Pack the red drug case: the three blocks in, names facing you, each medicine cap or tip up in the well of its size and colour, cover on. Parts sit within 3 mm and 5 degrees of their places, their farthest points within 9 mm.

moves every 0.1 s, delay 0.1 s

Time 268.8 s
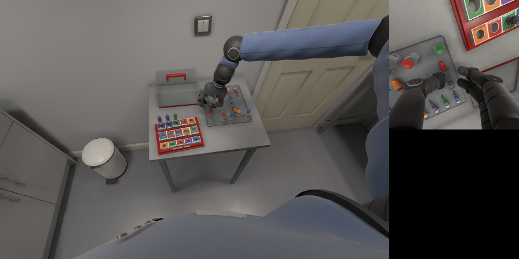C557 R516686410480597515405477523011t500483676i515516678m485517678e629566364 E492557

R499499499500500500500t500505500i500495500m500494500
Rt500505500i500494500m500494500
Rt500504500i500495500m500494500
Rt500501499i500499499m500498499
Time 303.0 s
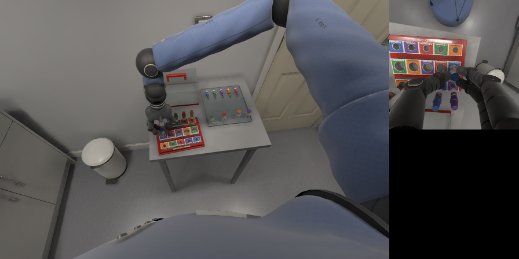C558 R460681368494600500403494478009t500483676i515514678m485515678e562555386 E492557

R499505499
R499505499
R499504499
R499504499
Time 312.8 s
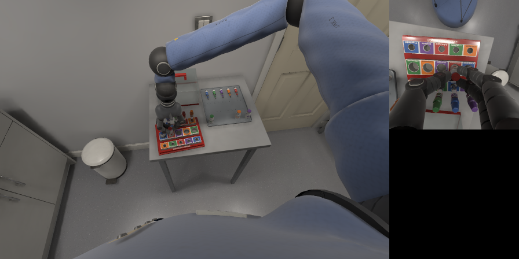C558 R470682371495600499403495478009t500484677i515515678m485515678e572555385 E492557

R499504498
R499504499
R499504499
R499504499
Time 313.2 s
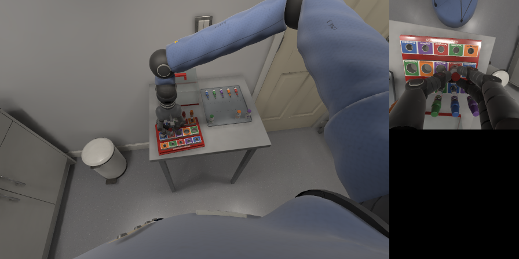C558 R470684370495600499403495478009t500484677i515515678m485515678e571556385 E492557

R499504498
R499503498
R499501499
hold
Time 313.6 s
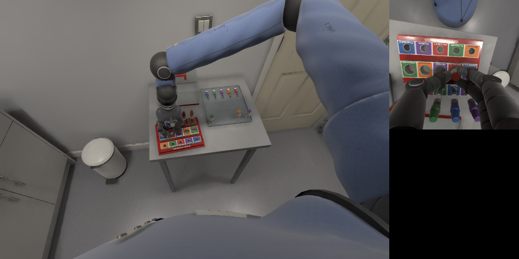C558 R470687370495600499403495478009t500484677i515515678m485515678e571558385 E492557

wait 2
R499500499t500503499i500498500m500498500
Rt500501500i500499500m500499500
Rt500498500i500501500m500501500
Rt500497500i500503500m500503500
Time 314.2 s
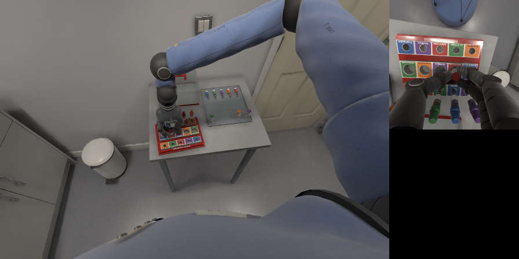C558 R469687370495600499403495478010t500483677i515516679m485516678e571558385 E492557

Rt500496500i500504500m500504500
Rt500496500i500505500m500505500
Rm500503500
hold
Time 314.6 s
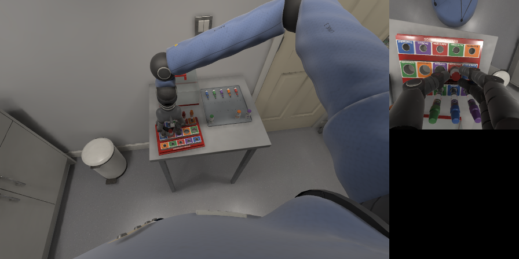C558 R469687370495600499403495478019t500478677i515520679m485520678e571558385 E492557

hold
R500498499
R500494499
R501488499
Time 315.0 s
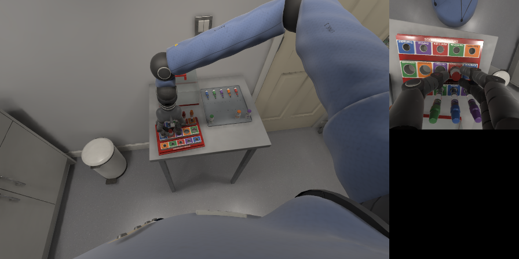C558 R470687370495600499403495478021t500478677i515521679m485521678e571558385 E492557

R511477502e514481499
R525469507
R546476514
R563489518
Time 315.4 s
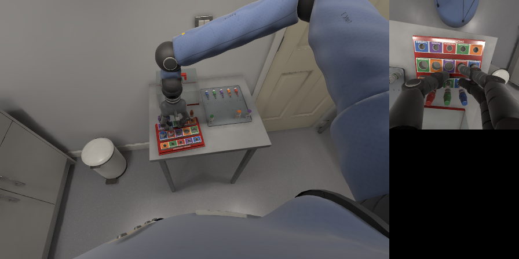C558 R475678372495600499403495478021t500478677i515522679m485521678e578551384 E492557

R571498522e569493481
R571500523e565491478
R570500522e564494475
R570500521e562497471
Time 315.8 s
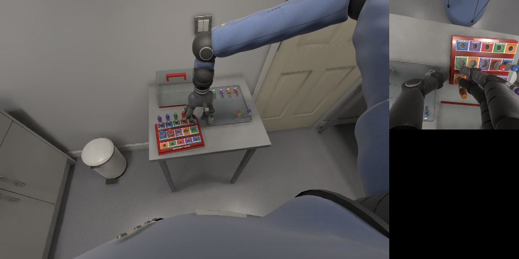C558 R503676382495600499403495478021t500478677i515522679m485521678e605546377 E492557

R570500522e559498469
R571501521e556499467
R571498523501500499500e551494467
R570501522e545496468
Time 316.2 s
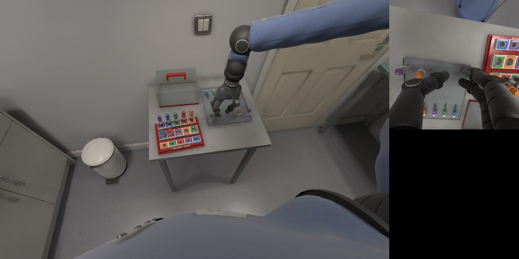C558 R538676393495600499403495478021t500478677i515522679m485521678e631545364 E492557

R567502521e540499469
R563502520e535501471
R548507515e525504479
R532510510e514505488
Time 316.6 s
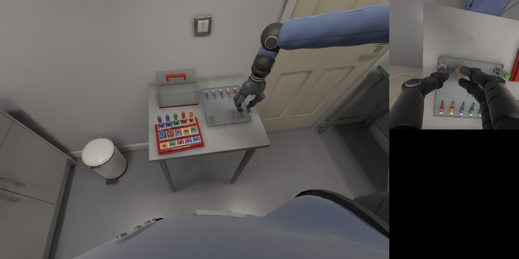C558 R562678401495600499403495478021t500478677i515522679m485521678e648544351 E492557

R514511504
R503506501
R498502499
R499500498
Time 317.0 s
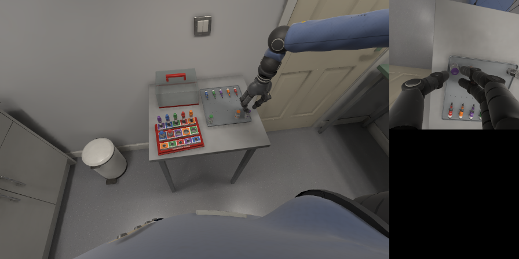C558 R571683405496600499403496478021t500478677i515522679m485521678e651546348 E492557

hold
hold
R499501499
R499504499500500501500
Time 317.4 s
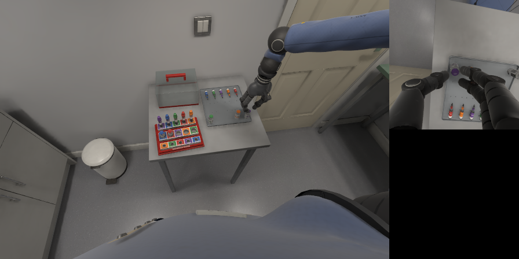C558 R572683404496600499403496478021t500478677i515522679m485521678e652546348 E492557

R499508499
R499509499
R499510499
R499510498
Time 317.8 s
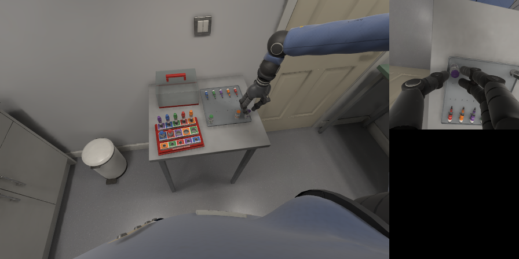C558 R571687404495600499403495478021t500478677i515522679m485521678e651548348 E492557

R499506498
hold
hold
Rt500505500i500494500m500495500
Rt500506500m500494500
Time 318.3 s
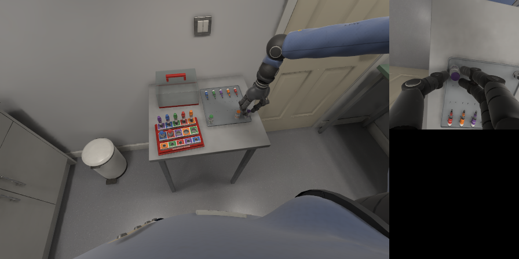C558 R571690404495600499403495478021t500478677i515521679m485521678e651550349 E492557

Rt500506500i500494500m500494500
Rt500506499i500493499m500494499
Rt500502499i500498499m500499499
Rt500505498i500496498m500497499
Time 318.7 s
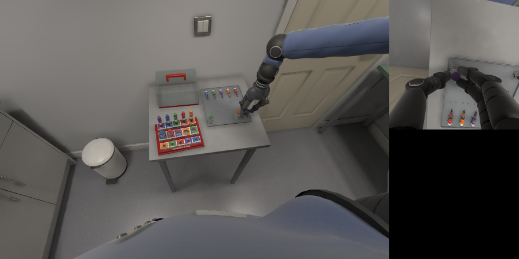C558 R571690404495600499403495478010t500483677i515516679m485515679e651550349 E492557

Rt500506497i500496498m500496498
Rt500505498m500496499
Ri500497499m500497499
Rt500504499
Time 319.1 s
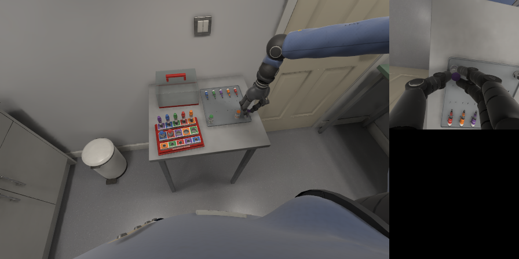C558 R571690404495600499403495478009t500484677i515516678m485515678e651550349 E492557

hold
hold
hold
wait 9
R499494499
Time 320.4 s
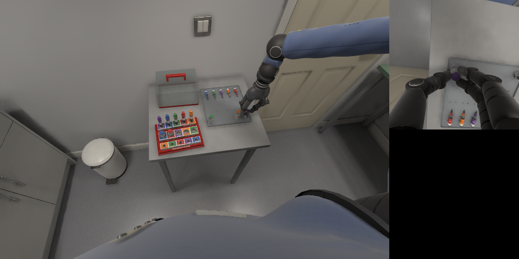C558 R571690404495600499403495478009t500484677i515516678m485515678e651550349 E492557

R498486499
R495468498e503484497
R487453495e503477497
R469448489e495478504
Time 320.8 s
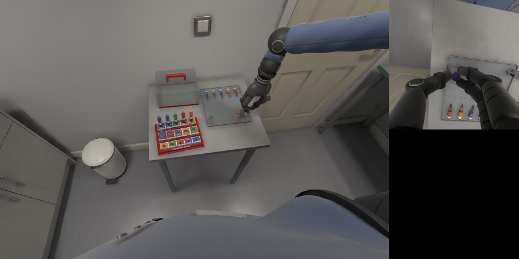C558 R571684404495600499403495478009t500484677i515516678m485515678e652547347 E492557

R450452483t500505498i500496499e482481515
R437462479m500496499e472485524
R430473477500500500500e464489529
R427483476t500505498i500495498e456494533
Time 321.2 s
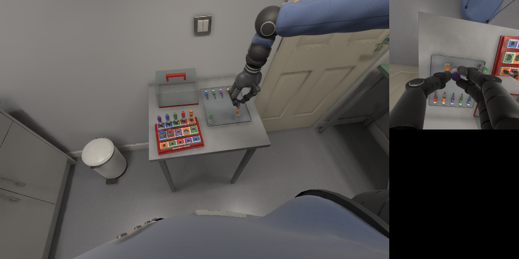C557 R549663397495600500403495478009t500484677i515516679m485515678e645538353 E492557

R427490475e451498534
R427497475e447502534
R427502475e446506532
R428508475500500501500e443511530
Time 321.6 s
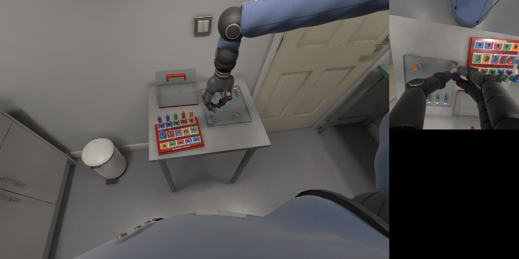C558 R518660387495600500403495478009t500484677i515515678m485515678e624535367 E492557

R430515476i500496499e439516528
R433522477e439521524
R440528479e444525520
R455528484i500495498e458525513
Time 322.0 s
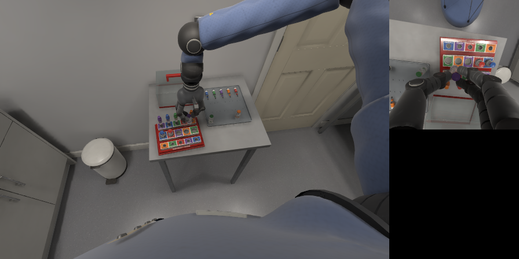C558 R490667377495600500403495478009t500484677i515516679m485515678e597539380 E492557

R471521491501500501500
R487518493
R496509497
R500504499i500496499m500497499
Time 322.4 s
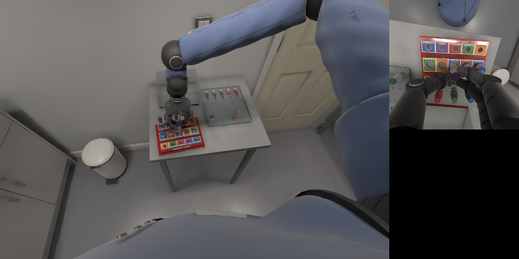C558 R479678373494600500403495478009t500484677i515515678m485515678e582550384 E492557

R500503499t500504499i500497499
R499502499
R498502499
hold
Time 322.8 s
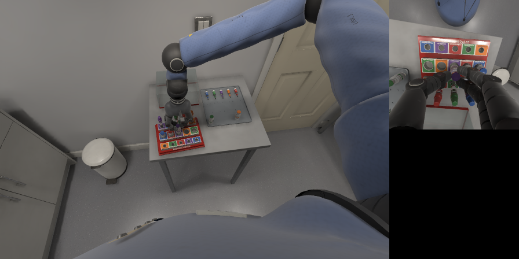C558 R479680373494600501403494478009t500484677i515516679m485515678e582551384 E492557

R500500499
hold
hold
hold
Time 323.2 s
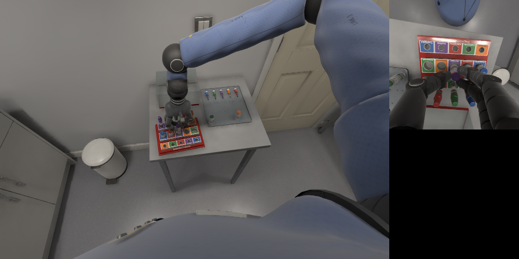C558 R479680373494600501403494478009t500484677i515516679m485515678e582552384 E492557

hold
R499499498
R500500497500500501500
R501502497
R501503498
R499504498
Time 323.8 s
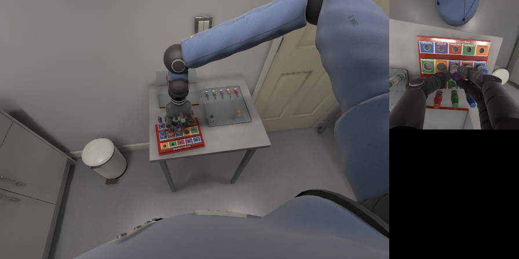C558 R480681373493600501403493478009t500484677i515516679m485515678e584553383 E492557

R498504498
R498504499
R499504499
R500504499
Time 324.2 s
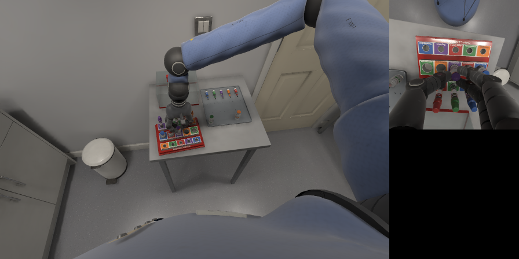C558 R479683372493600500403493478009t500484677i515516679m485515678e583554383 E492557

R499504499500500500500
R499504499
R499504499
R499504499
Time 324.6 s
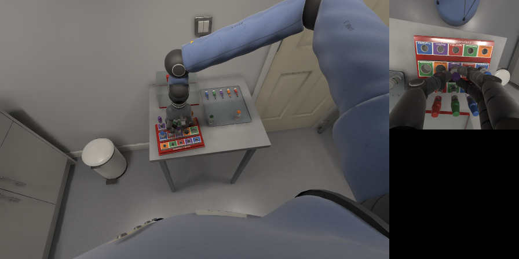C558 R479685373493600500403493478009t500484677i515516679m485515678e583556383 E492557

R499504499
R500503499
R500501498
hold
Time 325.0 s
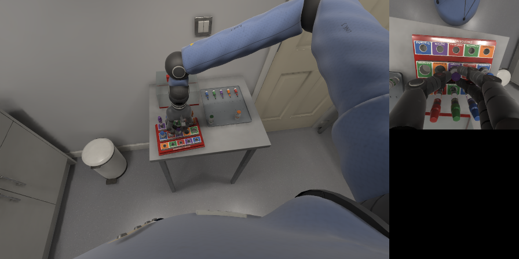C558 R479687373493600500403493478009t500484677i515516679m485515678e583558383 E492557

R499499499
hold
R499499499t500502499i500498499m500499499
R499500498t500500499i500499500m500499500
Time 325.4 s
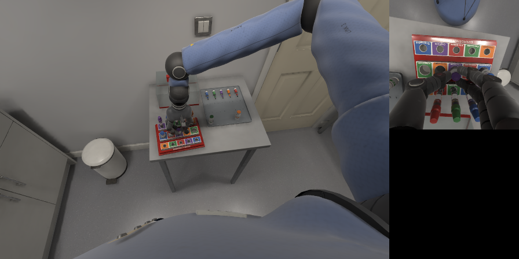C558 R479688373493600500403493478009t500484677i515516679m485515678e583558383 E492557

Rt500498500i500502500m500502500e500500500
Rt500497500i500503500m500503500
Rt500496500i500504500m500504500
Rt500495500i500505500m500505500
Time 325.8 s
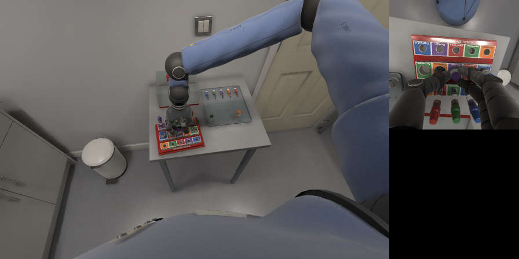C558 R479688372493600500403493478014t500481677i515518679m485517678e582557383 E492557

Rt500497500i500503500
Rm500502500
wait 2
R499496499
R499492499
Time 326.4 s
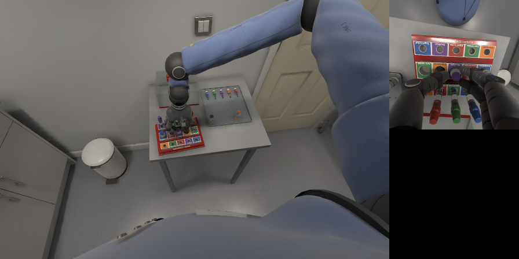C558 R479688372493600500403493478021t500477677i515521679m485521678e582557383 E492557

R504482501
R513469504e518477497
R528466510
R548475517
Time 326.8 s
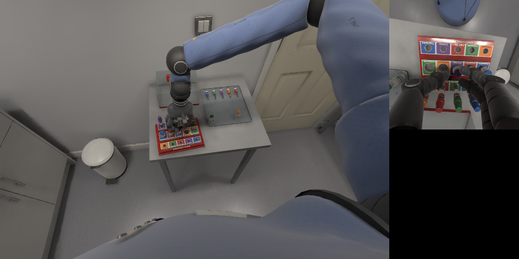C558 R482680373493600501403493478021t500477677i515521679m485521678e586551383 E492557

R562486523499500499500e563488480
R567494525e562489477
R566498525e557494475
R565500524e554496473
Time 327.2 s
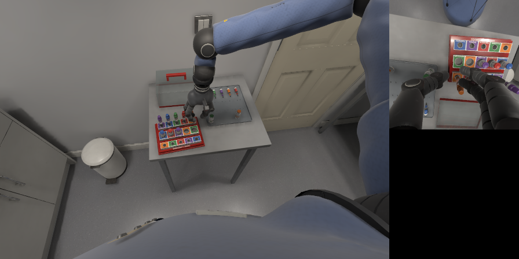C558 R506673383493600500403493478021t500477677i515521679m485521678e610544375 E492557

R565502524500500498500e549499473
R566503524e546500472
R564506523e541500473
R561509522500500499500e535504475
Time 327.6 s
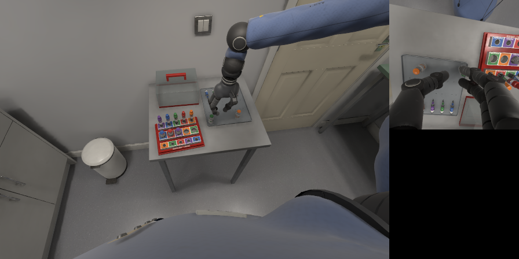C558 R534674394495600500403495478021t500477677i515521679m485521678e632543364 E492557

R551512519e527506480
R534516513e516509488
R518514507e507506495
R505510501e502507499
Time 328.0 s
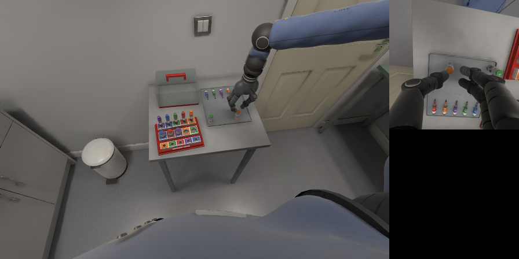C557 R556680403495600499403495478021t500477677i515521679m485521678e643545355 E492557

R500504499e500506500
Re500503500
R499499499
hold
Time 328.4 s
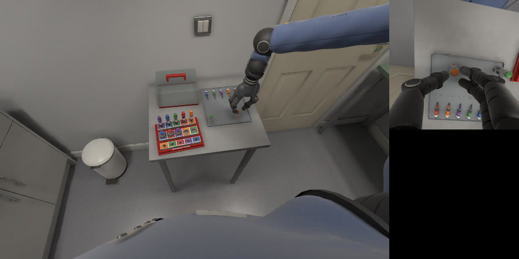C558 R558684403496600499403495478021t500477677i515521679m485521678e644546355 E492557

hold
R499500499
R499503499
R499506499
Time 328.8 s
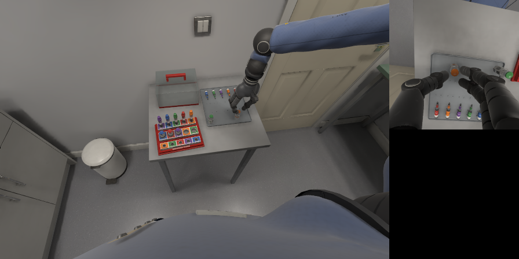C558 R558684403496600499403496478021t500477677i515521679m485521678e643547355 E492557

R499509499
R499511499
R499511499
R499505499500500500500
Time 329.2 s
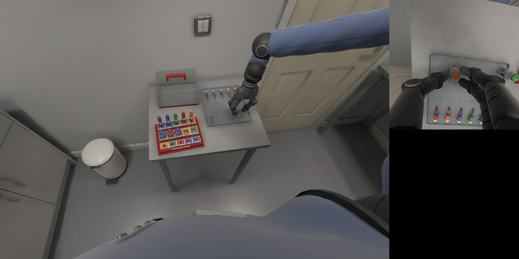C558 R558688403496600499403496478021t500477677i515521679m485521678e643549356 E492557

hold
hold
Rt500506500i500494500m500494500
hold
R499499499t500506500i500493500m500494500
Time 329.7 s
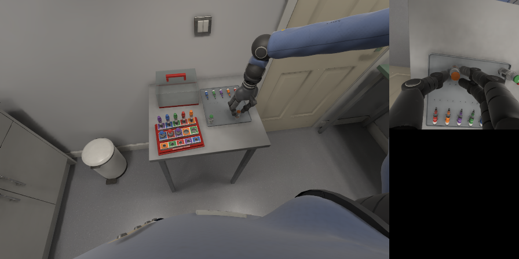C558 R558690403496600499403496478019t500478677i515520679m485520678e642550356 E492557

Rt500506499i500493499m500494499
Rt500501499i500499499m500494499
Rt500503499i500497499m500499500
Rt500506498i500494498m500498499
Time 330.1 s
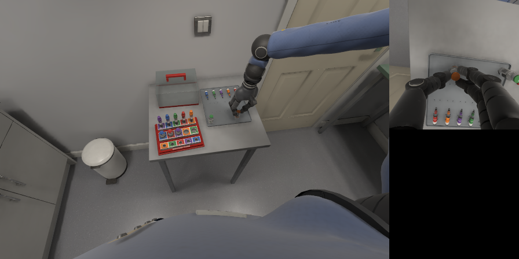C558 R558690403496600499403496478009t500483677i515516679m485514678e642550356 E492557

Ri500495498m500499499
Rt500505498i500495498m500498499
hold
hold
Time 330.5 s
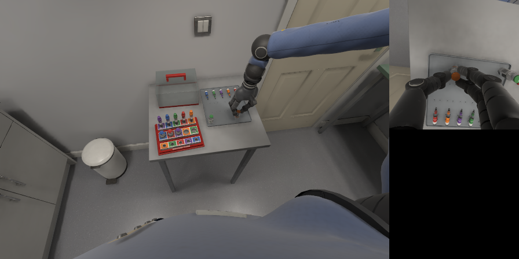C558 R558690403496600499403496478009t500483677i515516679m485514678e642550356 E492557

R499494498
R497488498
R486476494
R471467488e489483508
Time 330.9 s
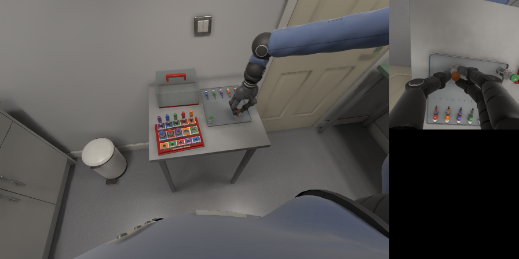C558 R557688403496600499403496478009t500483677i515516679m485514678e643549356 E492557

R453465481
R440468476t500505498i500494498m500497499
R433476473t500506498e462494526
R431483473e456496528
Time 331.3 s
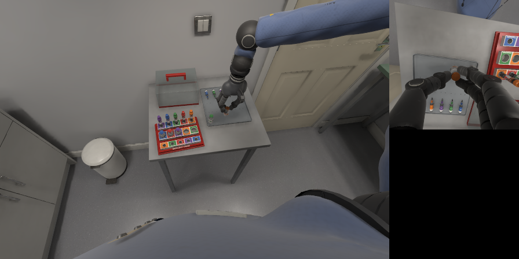C557 R536672395495600500403496478009t500484677i515516679m485514678e634542362 E492557

R430490472499500501500e451498528
R430495471e447503527
R432502472m500496499e446510525
R437509474e445516522
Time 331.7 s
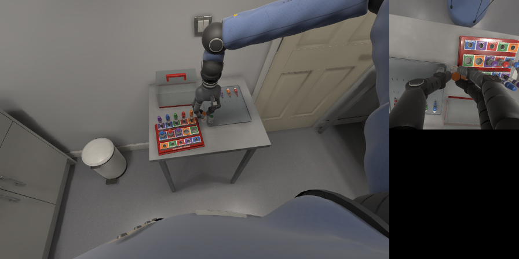C558 R507670383495600499403495478008t500484677i515516679m485514678e613541374 E492557

R452514480e458515516
R468514487t500505498m500497499
R484513492t500506498
R495509497t500505498
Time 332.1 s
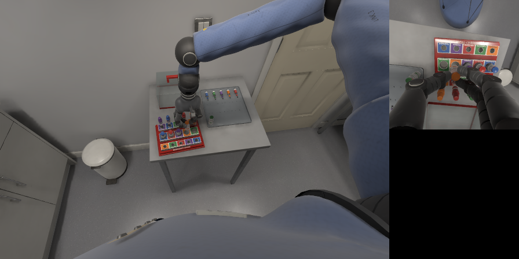C558 R490677376495600499403495478008t500484677i515516679m485514678e593548381 E492557

R500505500t500504499m500498499
R500504499
R499502499
R499501499t500505498i500495498
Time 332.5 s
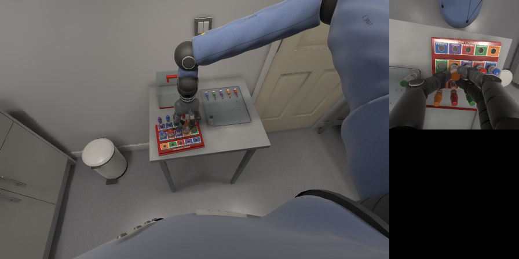C558 R488681375494600499403494478009t500483677i515515679m485514678e591551381 E492557

hold
R500500498
hold
R499499499
